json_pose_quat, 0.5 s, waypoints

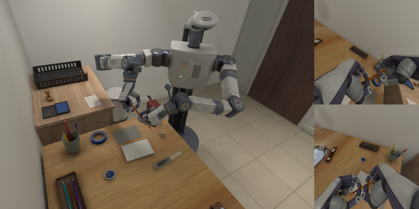R 542 -283 179, 18 56 -81, 65 -69 -33, 3, tips 17 33 106, 19 58 108, 6 45 63, -10 42 56, -22 42 51. L 545 -267 148, -33 -82 -47, -94 32 11, 0, tips 17 -36 106, 19 -52 107, 7 -45 63, -10 -42 56, -22 -42 51. Camera 1222 -166 732, -80 -2 -59, -8 99 7
{"right": {"position": [0.542, -0.283, 0.179], "rotation": [0.246, -0.900, -0.308, -0.187], "gripper": 0.003, "thumb": [0.017, 0.033, 0.106], "index": [0.019, 0.058, 0.108], "middle": [0.006, 0.045, 0.063], "ring": [-0.010, 0.042, 0.056], "little": [-0.022, 0.042, 0.051]}, "left": {"position": [0.545, -0.267, 0.148], "rotation": [0.445, 0.523, -0.679, 0.259], "gripper": 0.000, "thumb": [0.017, -0.036, 0.106], "index": [0.019, -0.052, 0.107], "middle": [0.007, -0.045, 0.063], "ring": [-0.010, -0.042, 0.056], "little": [-0.022, -0.042, 0.051]}}

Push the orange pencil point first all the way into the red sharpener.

{"right": {"position": [0.537, -0.296, 0.191], "rotation": [0.242, -0.900, -0.320, -0.169], "gripper": 0.014, "thumb": [0.017, 0.027, 0.106], "index": [0.017, 0.067, 0.108], "middle": [0.006, 0.044, 0.073], "ring": [-0.010, 0.041, 0.062], "little": [-0.021, 0.039, 0.058]}, "left": {"position": [0.543, -0.252, 0.131], "rotation": [0.434, 0.518, -0.692, 0.254], "thumb": [0.019, -0.052, 0.095], "index": [0.022, -0.038, 0.098], "ring": [-0.010, -0.042, 0.057], "little": [-0.021, -0.042, 0.051]}}
